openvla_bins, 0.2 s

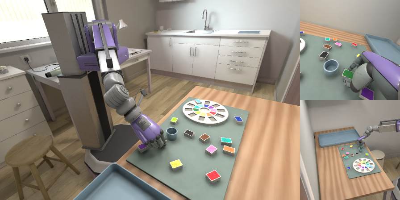R 41 152 577, 38 67 64, 59 36 -72, 5, tips 15 29 121, 16 64 122, 7 34 83, -9 31 75, -18 32 66. Base. Camera 1245, -6 -87 -48

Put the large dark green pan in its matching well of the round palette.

128 120 123 128 128 128 0 128 131 127 128 125 127 128 127 126 128 127 126 129 128 125 128 128 128
